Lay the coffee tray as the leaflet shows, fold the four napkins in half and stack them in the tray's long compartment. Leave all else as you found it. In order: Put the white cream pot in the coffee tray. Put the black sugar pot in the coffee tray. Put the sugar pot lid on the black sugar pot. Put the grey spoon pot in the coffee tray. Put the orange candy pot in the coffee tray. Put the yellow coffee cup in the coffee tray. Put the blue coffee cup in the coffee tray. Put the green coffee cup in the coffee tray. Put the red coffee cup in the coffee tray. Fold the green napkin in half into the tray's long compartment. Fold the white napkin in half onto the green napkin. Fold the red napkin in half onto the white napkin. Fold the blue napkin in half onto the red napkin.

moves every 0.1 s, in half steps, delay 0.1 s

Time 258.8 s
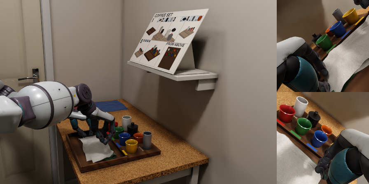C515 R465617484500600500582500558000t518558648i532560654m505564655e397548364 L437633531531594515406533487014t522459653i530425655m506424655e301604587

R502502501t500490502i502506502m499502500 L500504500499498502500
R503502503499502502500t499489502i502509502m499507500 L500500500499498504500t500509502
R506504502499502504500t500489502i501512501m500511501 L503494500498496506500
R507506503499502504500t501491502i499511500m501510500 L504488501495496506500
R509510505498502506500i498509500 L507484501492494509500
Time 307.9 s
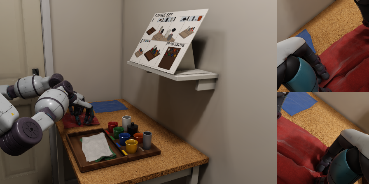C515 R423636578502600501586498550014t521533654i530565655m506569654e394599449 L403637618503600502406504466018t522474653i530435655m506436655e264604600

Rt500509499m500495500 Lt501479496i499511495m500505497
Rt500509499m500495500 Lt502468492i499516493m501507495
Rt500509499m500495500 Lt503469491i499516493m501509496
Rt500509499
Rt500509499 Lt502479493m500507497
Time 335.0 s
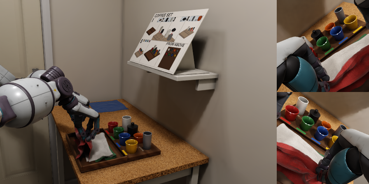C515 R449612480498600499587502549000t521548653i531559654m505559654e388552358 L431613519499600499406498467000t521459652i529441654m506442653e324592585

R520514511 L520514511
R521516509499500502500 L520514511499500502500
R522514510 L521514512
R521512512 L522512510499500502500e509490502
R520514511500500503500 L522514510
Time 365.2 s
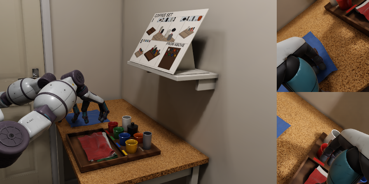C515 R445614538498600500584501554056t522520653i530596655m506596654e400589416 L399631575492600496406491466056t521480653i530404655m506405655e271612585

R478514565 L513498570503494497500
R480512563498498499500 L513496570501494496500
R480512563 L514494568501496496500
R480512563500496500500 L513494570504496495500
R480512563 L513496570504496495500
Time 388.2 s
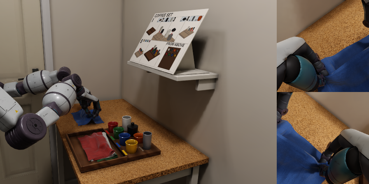C515 R430627585499600500582501557000t524563647i530582654m506578654e395598458 L410628625498600499409498458000t517442651i529427655m506417653e277601602

R500470500500504500500 L498470499
R500468500500504500500e511490506 L497468497500504500500
R500468500500504500500 L497466497
R501466498498504499500 L497466497501504498500
R498468499 L497468497
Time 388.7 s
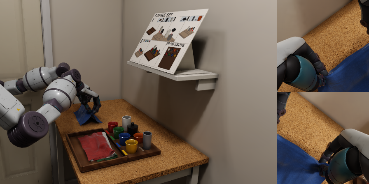C515 R430619585499600500584501555000t524563647i530582654m506578654e397596460 L410619625499600500408499461000t517442651i529427655m506417653e277599605

R498466496500502500500 L495468493500502500500
R495468493 L496466492
R495468491 L495466491500502500500
R495468491 L495468491
R495468491 L493468489
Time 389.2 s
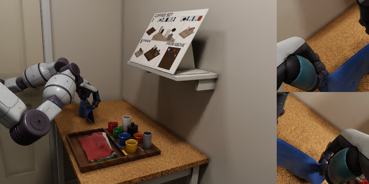C515 R430611584500600500584500553000t524563647i530582654m506578654e398594460 L409611623500600500407500462000t517442651i529427655m506417653e278598607

R493468489 L493468489
R493468489 L493468489
R495468491 L492468491
R495468491e513490500 L493468489
R495468491e513490500 L495468491
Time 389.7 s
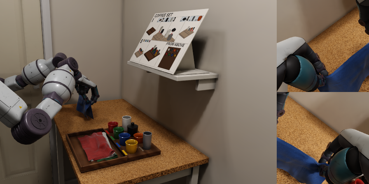C515 R428603581500600500584500554000t524563647i530582654m506578654e400593460 L407603620500600500407500462000t517442651i529427655m506417653e279596608

R495474491e510492500 L496474492
R495480493 L497480495
R498490496 L497490497
hold
hold
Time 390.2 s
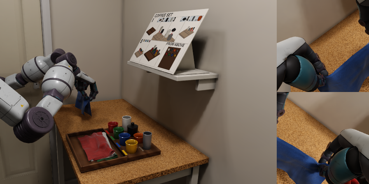C515 R427598579499600500584500553000t524563647i530582654m506578654e401592460 L406598619500600500407500462000t517442651i529427655m506417653e280596609

hold
hold
hold
hold
hold
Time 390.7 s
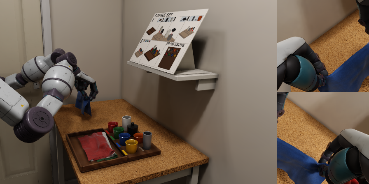C515 R427598579499600500584501554000t524563647i530582654m506578654e401592460 L406598619500600500407500462000t517442651i529427655m506417653e280596609

hold
R501500493 L501498493
R503498487 L501498486
R504496480 L502496478
R503496474 L503496474
R502496468 L505494468
R505496463 L505494463
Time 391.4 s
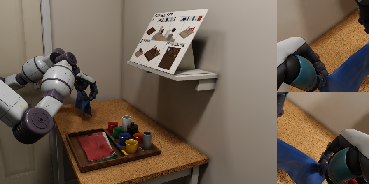C515 R427597576500600500584500554000t524563647i530582654m506578654e402592457 L406597615500600500407500462000t517442651i529427655m506417653e281596608

R505494455 L506494458
R506492451 L505494453
R506492448 L506492448
R506494448e505496450 L507492447
R507496447e504494447 L508494445
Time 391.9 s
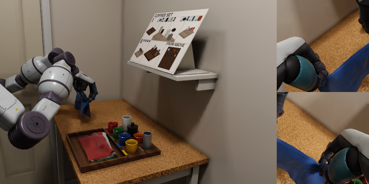C515 R429595564500600500584500554000t524563647i530582654m506578654e402592445 L408595603500600500407500462000t517442651i529427655m506417653e285599603

R508494445500502500500e504494447 L510496446
R509498441 L511498442
R509500438 L511500439
R513498436 L512498435
R513500433 L513500433500502500500e526506477
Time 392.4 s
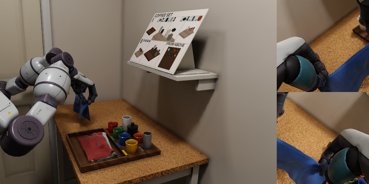C515 R431594549500600500585500553000t524563647i530582654m506578654e402591430 L410594589500600500407500462000t517442651i529427655m506417653e291601598

R511500432 L514502432e526506477
R511500432500502500500 L514500434
R513500433 L513500433
R514502432 L513500433499502502500
R513500433 L514500432
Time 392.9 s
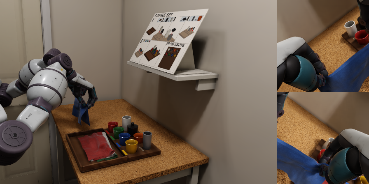C515 R434595532500600501585500552000t524563647i530582654m506578654e400588412 L413595572500600500407500463000t517442651i529427655m506417653e298603591

R511500432497502500500 L514500434
R511500432e491472426 L513500433
R511500432e488468423 L513498433e528494491
R511500432500502500500e484466421 L514500432500502500500e529482508
R513500433 L514500434e532474521
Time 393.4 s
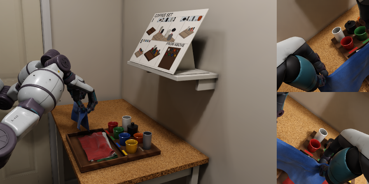C515 R437594515500600500586500552000t524563647i530582654m506578654e397581394 L417594555500600500407500464000t517442651i529427655m506417653e306602586

R513502433 L514502434498502499500e534476515
R512500435 L513500436e537474515
R509502438 L512500438e537472515
R511500442500502500500 L511500442e539470516
R510504446 L510504449e536468516
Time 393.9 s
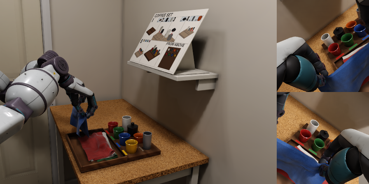C515 R439595499500600500586500551000t524563647i530582654m506578654e392571376 L420595539500600500406501465000t517442651i529427655m506417653e315595590

R509508454 L509508454499502502500e533470516
R508510458 L508508458e530470514
R508512458 L507512459e523484500
R508514458 L507516459e517498485
R507514459 L507514459
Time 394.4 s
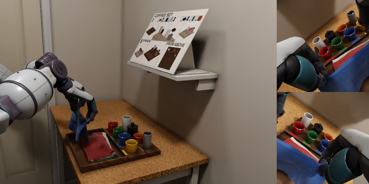C515 R442597489500600500586500550000t524563647i530582654m506578654e388564366 L422597529500600500406500466000t517442651i529427655m506417653e321590592

R507514462 L509512461
R508514465 L506512467
R505512471 L505512471
R504510475 L504510475
R504506483 L504508483
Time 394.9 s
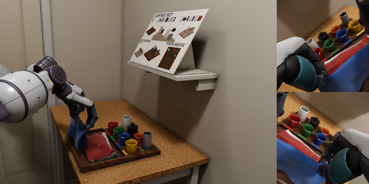C515 R443600479500600500586500550000t524563647i530582654m506578654e382556357 L424600519500600500406500466000t517442651i529427655m506417653e324592586

R503506487 L502506488
R501502493
R500502497 L501500498
hold
hold
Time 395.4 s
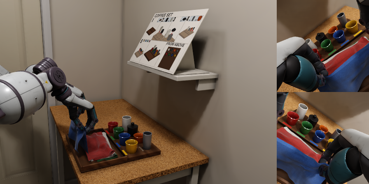C515 R444601477500600500586500550000t524563647i530582654m506578654e381555355 L424601517500600500406500466000t517442651i529427655m506417653e325593584

hold
R498506499 L498506499
R497512497 L497512497
R495518496 L495518496
R494520498 L493520497
R493524497 L493524497
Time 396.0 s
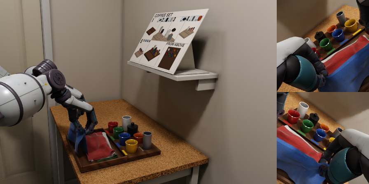C515 R443603477500600500586500550000t524563647i530582654m506578654e380555355 L424604517500600500406500466000t517442651i529427655m506417653e324593584

R494526498 L494526498
R498524499 L500524500
R505524504 L505524504499500502500
R511522506499500502500 L511524506e499498504
R515520507 L514522508499500502500
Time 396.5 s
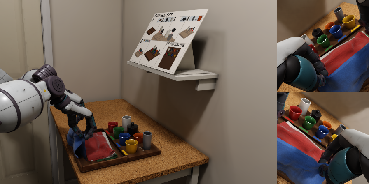C515 R443610477499600500586501550000t524563647i530582654m506578654e378559356 L423610517499600500406499466000t517442651i529427655m506417653e321596584

R518518509500500503500 L518516509499500502500
R520514511500500503500 L520514511
R520512511 L520512511499500502500
R522510510 L521510512
R520512511499500502500 L521510512499500502500
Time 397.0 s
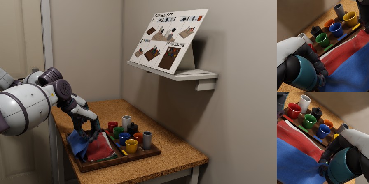C515 R448614479497600499586503550000t524563647i530582654m506578654e381563360 L428614519497600499406497466000t517442651i529427655m506417653e322595584

R521510512 L521510512
R521510512499500502500 L521510512499500502500
R522510510499500502500 L522508510499500502500
R522508510499500502500 L522508510
R522510510 L522510510499500502500
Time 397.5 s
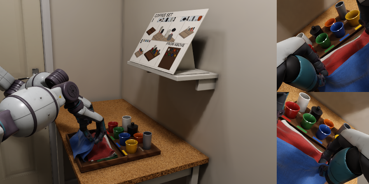C515 R453616482496600498586505550000t524563647i530582654m506578654e384567365 L434616522496600498406495466000t517442651i529427655m506417653e324594584

R521510512500500503500 L521510512
R521510512499500504500 L521508512497500503500
R521510512 L521510512
R522510510 L522512510e512490502
R521510512499500502500 L521512512500500503500
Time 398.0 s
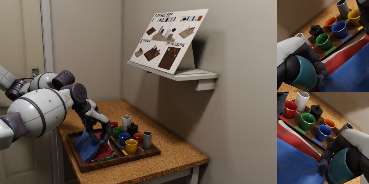C515 R459619485493600497586507550000t524563647i530582654m506578654e387570370 L439619525494600497406493466000t517442651i529427655m506417653e326592583

R521510512 L520510511
R520512511 L520510511
R521512509500500500500 L521512509
R520512511499500502500 L521510512499500502500
R520514511 L520512511
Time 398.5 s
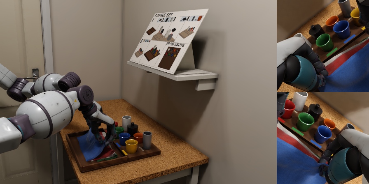C515 R464622487492600496586509550000t524563647i530582654m506578654e389574376 L444622527492600497406491466000t517442651i529427655m506417653e329590583

R520512511 L520512511
R518512509499500502500 L519512508499500502500
R515508507 L515510507
R512506504 L511506506
R506506502 L505506504
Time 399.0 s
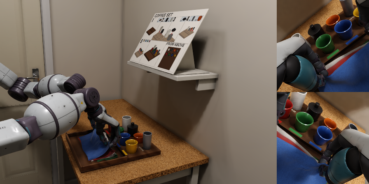C515 R468624489490599495586511550000t524563647i530582654m506578654e391576380 L448624530490599496407489466000t517442651i529427655m506417653e331590582

hold
hold
hold
Rt500508497i499485496 L502500501t507479491i500520492
R503500500t499495501i499489498m500496499 Lt505493496i500513495m500507500
R504500501t497477505i500497500m500502500 L503500503t504512501i500501498m500506501
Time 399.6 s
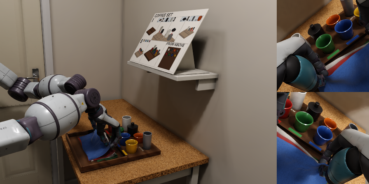C515 R468625490491599495586510550000t524562648i530581654m506578653e391576380 L449625530491599496407490466000t518442651i530427655m506418653e331590582

R505500504t497477505i500496500m499500501 L503500503t503514502i500500499m500509502
R505498504t498477504i500504501m499504501 L506498502t504518502i500495500m500504501
R507498503t500490502i500501501m500501501 L507498503t502510501i500496501m500502500
R507498503t500493500i500504500m500504500 L507496503t500507500i500495500m500497499
R506498502t500495500i500506500m500506500 L507498503t500506500i500493500m500493500
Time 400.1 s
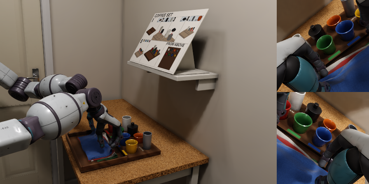C515 R470624490491599495586510550024t521535653i530580655m506580654e392576381 L450624530490599496407490466015t522460653i530425655m506425654e331589581

R505496504m500505500 L506496502t500509500i500491500m500490500
R505492504i500503500 L505494504t500507500
R503490503 L503488503i500496500m500496500
R503486500 L503484503
R503482500 L501482498
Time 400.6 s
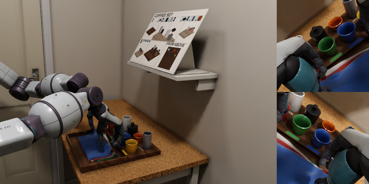C515 R471622491491599495586510550033t521531653i530585654m506585654e393576382 L451622531491599496407490466034t521469653i530415654m506415654e333588582

R502478501 L500480500
R500474500 L500476500
R500474500 L500474500e509488508
R500476500 L501474498
R500478500 L500476500
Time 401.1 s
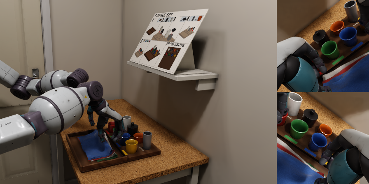C515 R471616491491599496586510550033t521531653i530585654m506585654e395574382 L451616531491599496407490466034t521469653i530415654m506415654e334586583

R500482500 L500480500
R500484500 L500486500
hold
L500498500
hold
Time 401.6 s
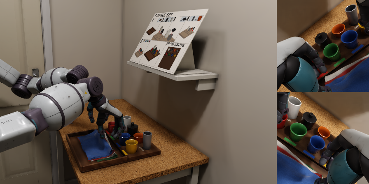C515 R471613491491599495586510550033t521531653i530585654m506585654e395573382 L451613531491599496407490466034t521469653i530415654m506415654e335585583

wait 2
R498494499 L498492499
R497486497 L497486497
R495476496 L494476498
R493470497t500498500i500501500m500501500 L493470497t500502500i500498500m500498500
R491460495t500495500i500505500m500505500 L491462495t500505500i500495500m500495500
